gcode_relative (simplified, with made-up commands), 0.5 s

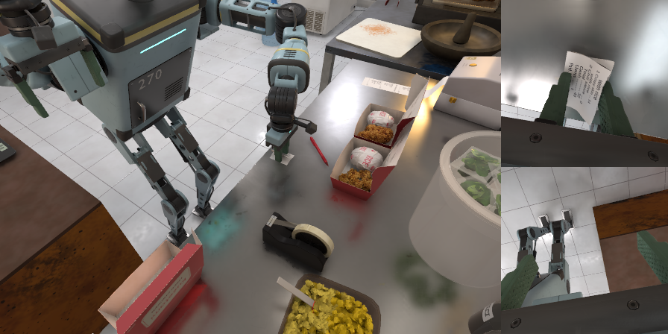R 276 -332 370, 0 0 -100, 0 -100 0, 110. L 520 62 14, 0 5 -100, 2 -100 -5, 30. Camera 844 -515 670, -42 53 -73, 81 58 -4

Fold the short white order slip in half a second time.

T2 G91 G1 X0.6 Y1.1 Z15.2 A-7.8 B-0.2 C0.0 S45.0
